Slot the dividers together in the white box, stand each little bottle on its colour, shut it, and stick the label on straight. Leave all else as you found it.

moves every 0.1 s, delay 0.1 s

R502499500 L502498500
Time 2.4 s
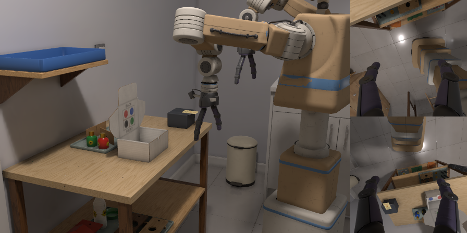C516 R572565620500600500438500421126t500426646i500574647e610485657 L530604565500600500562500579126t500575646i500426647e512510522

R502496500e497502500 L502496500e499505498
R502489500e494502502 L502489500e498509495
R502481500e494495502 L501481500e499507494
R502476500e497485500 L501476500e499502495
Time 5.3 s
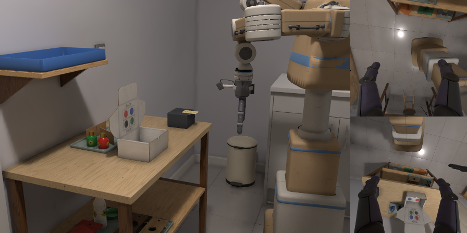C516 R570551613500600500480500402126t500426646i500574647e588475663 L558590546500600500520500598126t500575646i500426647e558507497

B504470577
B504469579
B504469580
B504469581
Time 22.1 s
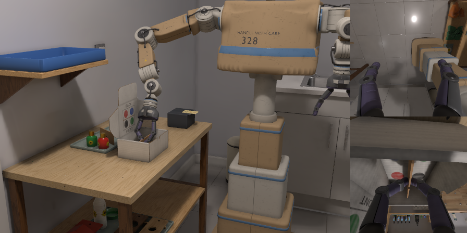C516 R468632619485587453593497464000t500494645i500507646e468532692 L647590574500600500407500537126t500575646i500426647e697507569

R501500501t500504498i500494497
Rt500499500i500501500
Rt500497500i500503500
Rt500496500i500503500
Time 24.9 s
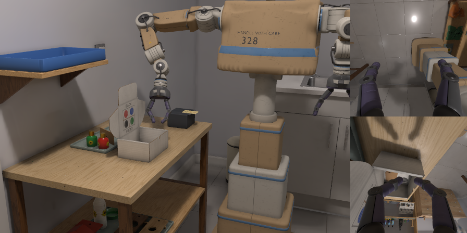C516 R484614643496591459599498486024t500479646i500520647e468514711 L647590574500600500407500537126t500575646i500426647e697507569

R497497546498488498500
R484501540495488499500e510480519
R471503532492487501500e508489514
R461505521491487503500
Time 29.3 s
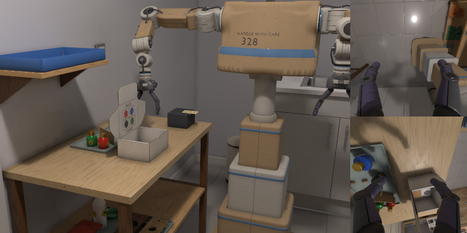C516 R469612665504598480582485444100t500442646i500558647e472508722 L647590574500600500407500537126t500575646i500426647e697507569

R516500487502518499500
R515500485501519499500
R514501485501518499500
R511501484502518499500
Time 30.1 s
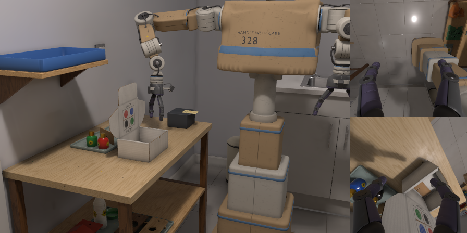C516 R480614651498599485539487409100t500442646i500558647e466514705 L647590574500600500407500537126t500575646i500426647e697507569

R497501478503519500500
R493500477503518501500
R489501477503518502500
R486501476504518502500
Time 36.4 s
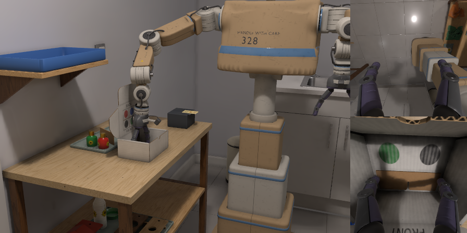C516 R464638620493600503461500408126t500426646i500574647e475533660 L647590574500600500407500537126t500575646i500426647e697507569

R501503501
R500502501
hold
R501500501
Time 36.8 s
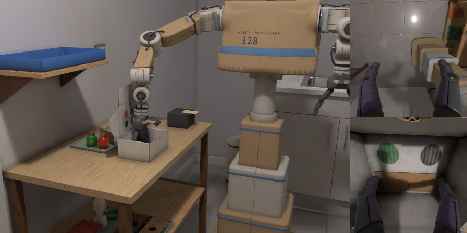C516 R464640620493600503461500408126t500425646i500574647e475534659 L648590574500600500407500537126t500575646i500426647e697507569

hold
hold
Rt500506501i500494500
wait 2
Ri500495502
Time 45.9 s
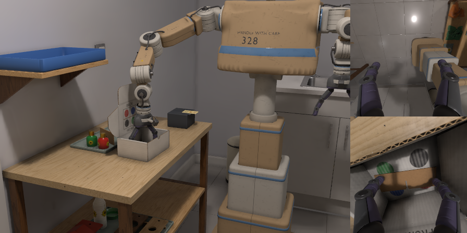C516 R467637619498600503427500432104t500439646i500560647e475535660 L647590574500600500407500537126t500575646i500426647e697507569

R502495503498484498500t500505500i500489500
R502496502498482498500t500504500i500488500e497493501
R502497502499482499500t500505500i500488500
R502498502500483500500t500507500i500488500
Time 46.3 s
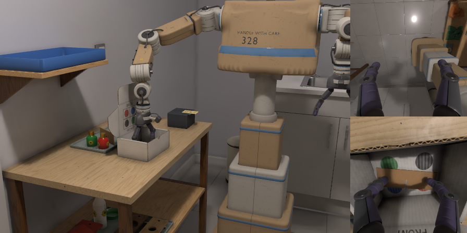C516 R468636619500600500446500416083t500447646i500547647e473533662 L647590574500600500407500537126t500575646i500426647e697507569

R501499502500483500500t500508500i500488500
R501498501500483500500t500508500i500488500
R501498501500483500500t500508500i500495500
R502499501500482500500t500508500i500495500
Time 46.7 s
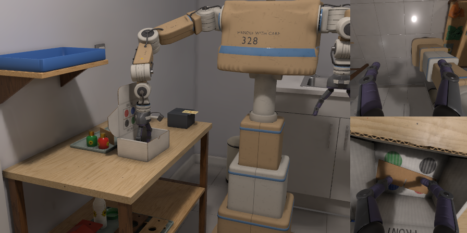C516 R468636620500600500470500405060t500457646i500533647e473531662 L647590574500600500407500537126t500575646i500426647e697507569

R502499502500482500500t500512500i500496500
R501498502500483500500t500502500i500496499
R501498501500483500500t500508499i500485497
R501498501500483500500t500502500i500497500
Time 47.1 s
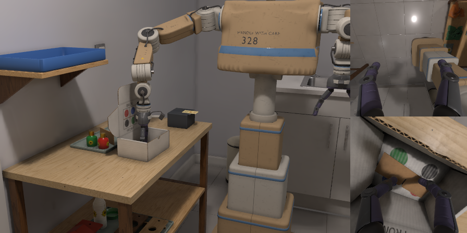C516 R468636620500600500497500400046t500466646i500528646e473531662 L647590574500600500407500537126t500575646i500426647e697507569

R501498502500484500500t500512498i500488497
R501499502500485500500t500502501i500507502
R502499503500486500500
R502498503500486500500i500508502
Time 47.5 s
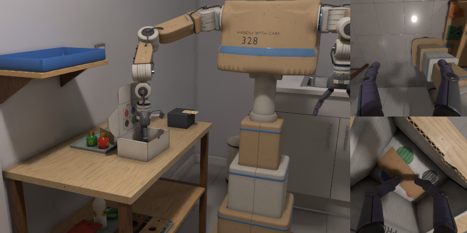C516 R469636620500600500522500402033t500473646i500523646e473530661 L647590574500600500407500537126t500575646i500426647e697507569

R502498503499487500500
R502499503499487500500e500496497
R501499503500486500500
R502498502500486500500
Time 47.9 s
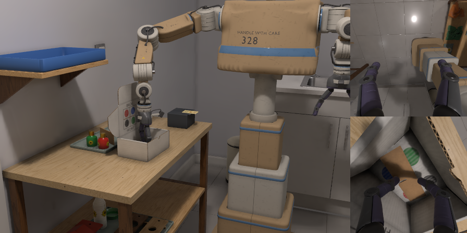C516 R469636621500600500542500409040t500472646i500528647e472528662 L647590574500600500407500537126t500575646i500426647e697507569

R502498503500487500500
R502499504500487500500
R502499506500487500500
R502499507500488501500
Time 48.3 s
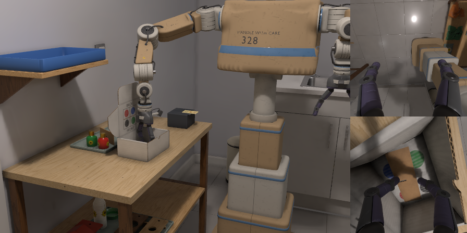C516 R470636622500600500559500420040t500472646i500528647e472527662 L647590574500600500407500537126t500575646i500426647e697507569

R501500507500488500500
R501500507500488500500
R502500507500488500500
R502500506500490500500
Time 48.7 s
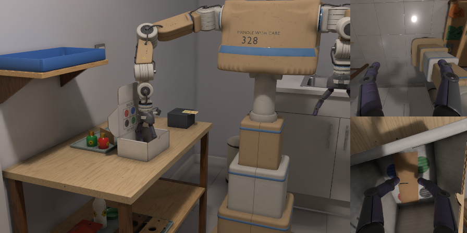C516 R470636625500600500574500432040t500472646i500528647e471527663 L647590574500600500407500537126t500575646i500426647e697507569

R502499505500493500500
R501499504500496500500
hold
hold
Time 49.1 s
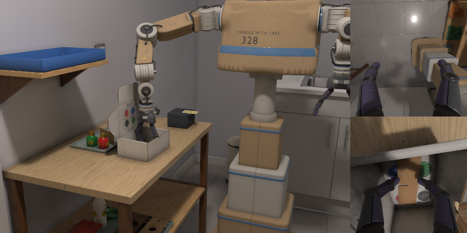C516 R470637627500600500580500439040t500472646i500528647e471526664 L647590574500600500407500537126t500575646i500426647e697507569

hold
R501500501500499500500t500498500i500502500
R502501501500498501500
R501501501500498501500
R501500501
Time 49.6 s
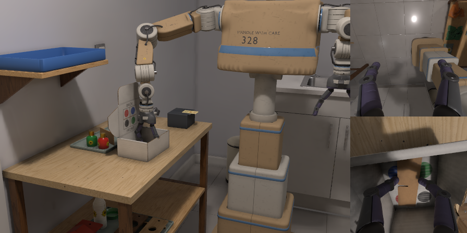C516 R471638627499600500581501441043t500470646i500529647e471527664 L647590574500600500407500537126t500575646i500426647e697507569

R501500501
R501501501
R501502501
R501502501
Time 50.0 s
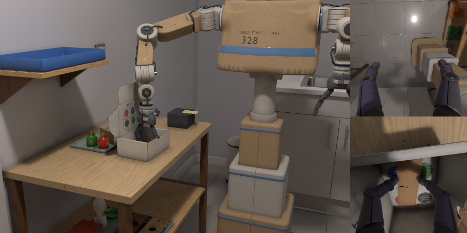C516 R471639627499600500581501441044t500470646i500530647e471527664 L647590574500600500407500537126t500575646i500426647e697507569

R501501501
hold
Rt500506500i500494500
Ri500490500
Rt500506500i500494500
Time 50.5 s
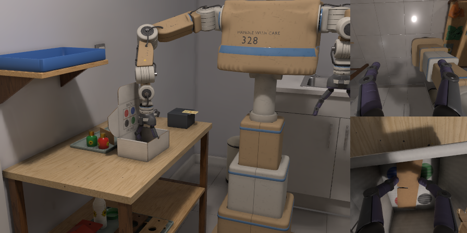C516 R471639627500600500581500441042t500471646i500529647e471528664 L647590574500600500407500537126t500575646i500426647e697507569

Ri500494499
Rt500504499
Rt500507497i500490497
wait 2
R500499501500500500500
hold
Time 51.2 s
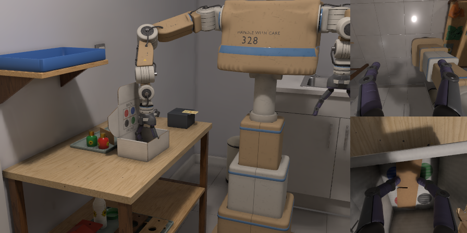C516 R471639627500600500581500441037t500474646i500527647e471528664 L647590574500600500407500537126t500575646i500426647e697507569

hold
R501499500
R501499498
R502499497500501500500
R502498496500503500500
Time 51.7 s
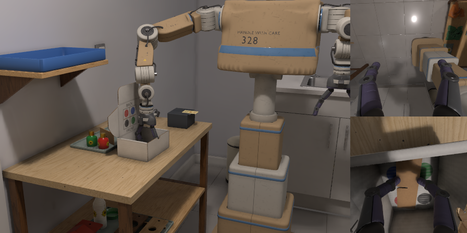C516 R471639626500600500581500441037t500474646i500526647e471528663 L647590574500600500407500537126t500575646i500426647e697507569

R503498497500505500500
R503499499500506500500
R503499500500507501500
R503498499500508501500
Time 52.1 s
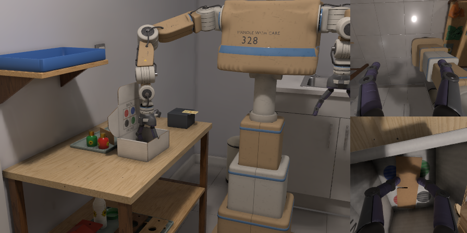C516 R472639625500600500577500436037t500474646i500526647e472528662 L647590574500600500407500537126t500575646i500426647e697507569

R503498499500508500500
R502499500500508500500
R502499500499508500500
R503498499499508500500
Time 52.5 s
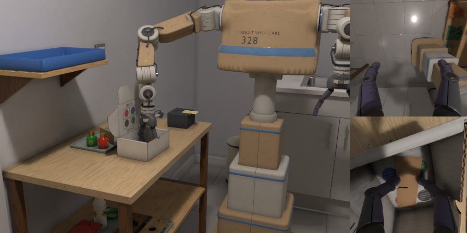C516 R472639624499600500568501427037t500474646i500526647e472529662 L647590574500600500407500537126t500575646i500426647e697507569

R502498499500508500500
R502499499500507500500
R502499499500506500500
R502498500500505500500
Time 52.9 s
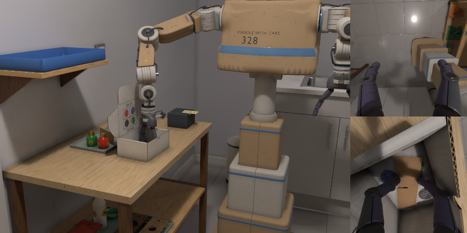C516 R473639623500600500559500419037t500474646i500526647e472530662 L647590574500600500407500537126t500575646i500426647e697507569

R502498501500503500500
R501499501
hold
hold
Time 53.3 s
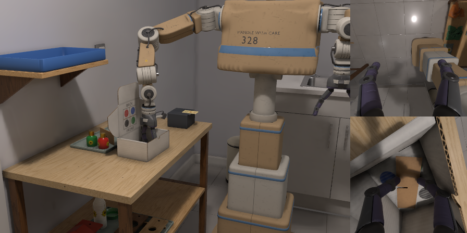C516 R473639623500600500555500417037t500474646i500526647e473530662 L647590574500600500407500537126t500575646i500426647e697507569

R501496501
R501494501
R501493501
R500493501e499495497
R500493501
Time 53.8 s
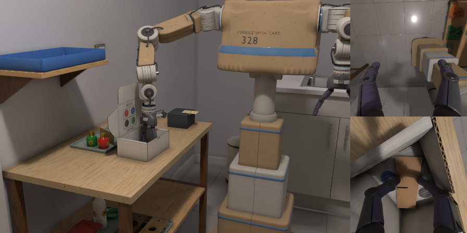C516 R474638623500600500555500417037t500474646i500526647e472529663 L647590574500600500407500537126t500575646i500426647e697507569

R501494501
hold
hold
hold
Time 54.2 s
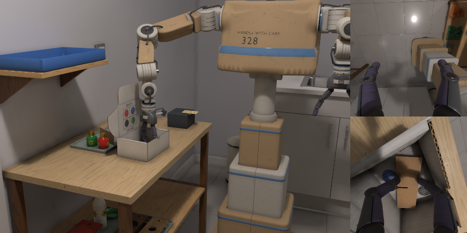C516 R473636623500600500555500417037t500474646i500526647e471527663 L647590574500600500407500537126t500575646i500426647e697507569

R501497501
R501494501
R501491501
R501490501
R501488500499500500500
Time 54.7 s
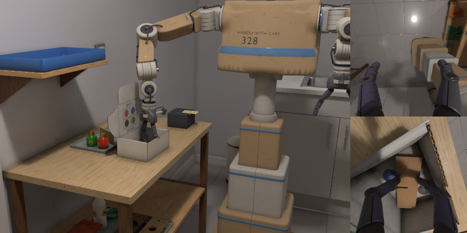C516 R473634623500600500555500417037t500474646i500526647e471526663 L647590574500600500407500537126t500575646i500426647e697507569

R501488500
R501488501
R502486501
R502485501
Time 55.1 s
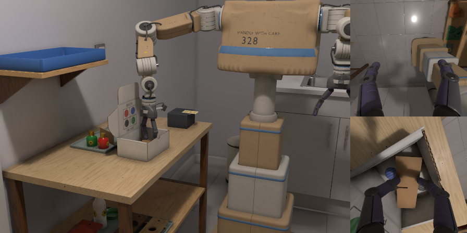C516 R474629623500600499555499417037t500474646i500526647e470524665 L647590574500600500407500537126t500575646i500426647e697507569

R501485501
R501484500
R502484500
R503484501
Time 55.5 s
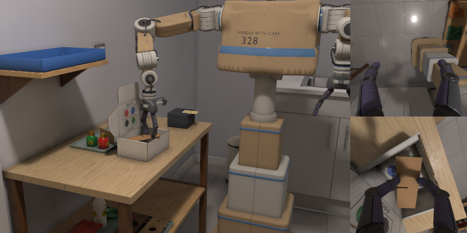C516 R474623623500600499555499417037t500474646i500526647e468520667 L647590574500600500407500537126t500575646i500426647e697507569

R504485501500501500500
R507486502500504500500
R512488503500507500500
R515491504500511500500
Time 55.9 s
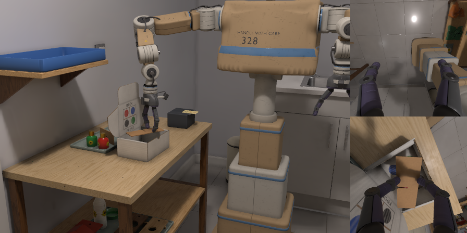C516 R476617623499600499553499415037t500474646i500526647e467518668 L647590574500600500407500537126t500575646i500426647e697507569

R516493505500513500500
R515496505500515500500e501498496
R513498505500517500500
R512498505500518500500
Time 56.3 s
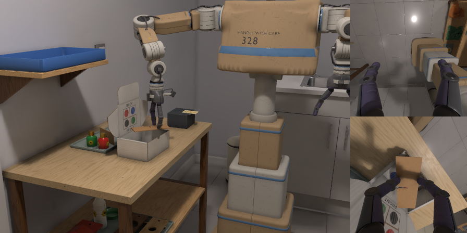C516 R482614625499600499536499407037t500474646i500526647e467517669 L647590574500600500407500537126t500575646i500426647e697507569

R512498506500518500500
R510499506500517500500
R508499507500517499500
R507499508500517499500
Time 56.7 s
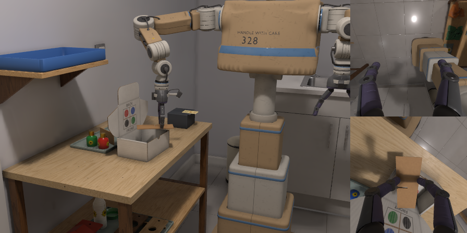C516 R487614627498600499509499400037t500474646i500526647e467518669 L647590574500600500407500537126t500575646i500426647e697507569

R505499508500517500500
R504499509500517500500
R503499509500518500500
R501500509500517500500
